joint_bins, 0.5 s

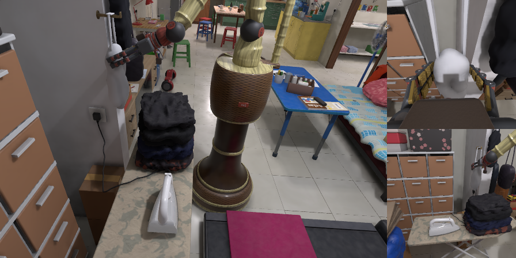R joints 45 5 53 77 -101 40 128, 426 -638 1251, 0 -89 -45, -100 0 1, 88. Torso joints 402. Camera 1399 -308 1585, -82 2 -57, -3 100 7

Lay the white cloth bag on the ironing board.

127 120 119 135 143 126 111 141 128
